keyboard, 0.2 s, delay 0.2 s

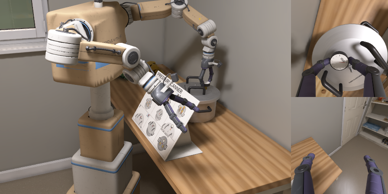R 150 471 898, 75 57 -32, -40 2 -92, 126, tips 0 -75 146, 0 74 147. L 337 615 1590, 0 100 0, -69 0 -73, 41, tips 0 29 146, 0 -29 146. Base. Camera 801, 1 40 91, 100 -1 0

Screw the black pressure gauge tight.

L> z9 thumb 0 4 0 index 0 -4 0
